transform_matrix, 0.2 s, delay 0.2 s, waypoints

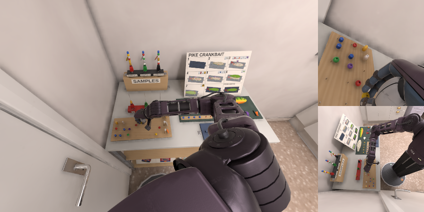R 439 -139 59, 0 0 -100, 86 50 1, 6, tips 12 29 104, 20 47 105, 5 47 105, -8 34 52, -18 33 47. Base. Head -34 54. Camera 111 -44 668, 49 -33 -81, -56 -83 0
matrix: -0.502 0.865 0.005 0.439 0.865 0.502 0.003 -0.139 0.000 0.006 -1.000 0.059; gripper: 0.006; thumb: 0.012 0.029 0.104; index: 0.020 0.047 0.105; middle: 0.005 0.047 0.105; ring: -0.008 0.034 0.052; little: -0.018 0.033 0.047
base: 0.000 0.000 0.000
head: -0.592 0.942

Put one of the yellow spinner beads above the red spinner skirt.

matrix: -0.503 0.865 0.002 0.475 0.865 0.503 0.003 -0.142 0.002 0.003 -1.000 0.152; gripper: 0.000; thumb: 0.013 0.031 0.104; index: 0.020 0.045 0.104; middle: 0.005 0.045 0.104; little: -0.018 0.033 0.048
base: 0.000 0.000 0.001
